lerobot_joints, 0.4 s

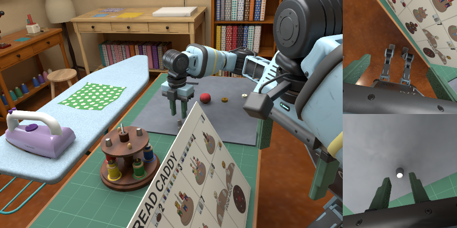R joints -28 76 72 117 89 -104 -22, 330 -537 58, 1 0 -100, -59 81 0, 36. L joints 144 18 -64 102 -59 115 -83, 362 53 299, 0 0 -100, 0 -100 0, 110. Torso joints 355. Base. Camera 618 301 592, -25 -82 -52, -94 33 -7
{"right_j1.pos": -28.3, "right_j2.pos": 76.1, "right_j3.pos": 72.1, "right_j4.pos": 117.0, "right_j5.pos": 89.3, "right_j6.pos": -103.7, "right_j7.pos": -21.9, "right_grip.pos": 32, "left_j1.pos": 143.6, "left_j2.pos": 17.7, "left_j3.pos": -64.3, "left_j4.pos": 102.2, "left_j5.pos": -58.9, "left_j6.pos": 114.6, "left_j7.pos": -83.4, "left_grip.pos": 100, "t1.pos": 355.4, "forward.pos": 0.0, "left.pos": 0.0, "turn_left.pos": 0.0}

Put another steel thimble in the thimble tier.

{"right_j1.pos": -29.1, "right_j2.pos": 76.0, "right_j3.pos": 70.2, "right_j4.pos": 117.3, "right_j5.pos": 87.8, "right_j6.pos": -101.9, "right_j7.pos": -21.7, "right_grip.pos": 32, "left_j1.pos": 143.6, "left_j2.pos": 17.7, "left_j3.pos": -64.3, "left_j4.pos": 102.2, "left_j5.pos": -58.9, "left_j6.pos": 114.6, "left_j7.pos": -83.3, "left_grip.pos": 100, "t1.pos": 355.4, "forward.pos": -0.1, "left.pos": 0.0, "turn_left.pos": 0.0}
